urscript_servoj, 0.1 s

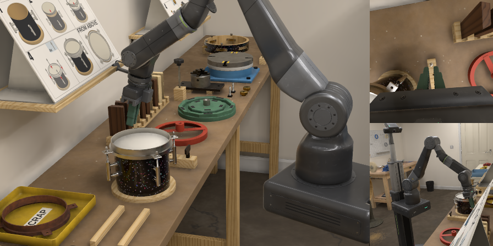R joints -18 43 81 1 42 -2, 636 118 974, 23 8 -97, 32 -95 -1, 10. Torso joints 509. Base. Camera -594 1350 1618, 60 -72 -36, -78 -63 -3
servoj([-0.3083, 0.7589, 1.4081, 0.0174, 0.7302, -0.0275])
rq_move(231)
set_torso([0.509])
set_base([0.000, 0.000, 0.0000])

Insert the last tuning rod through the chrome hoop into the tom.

servoj([-0.3053, 0.7985, 1.4380, 0.0324, 0.6406, -0.0976])
